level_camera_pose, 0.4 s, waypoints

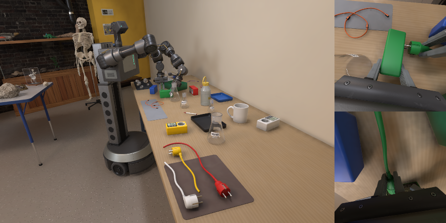R -75 469 1645, 2 98 -21, 99 0 12, 18. L -3 466 1565, -54 83 -13, -11 9 99, 45. Base. Camera 503, -2 37 93, 100 6 0
R481617661502598479599500512018 L499616641446583487489509599045 B500500500

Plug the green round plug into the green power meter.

R482619660504595469599500512000 L499618642446584493489501599035
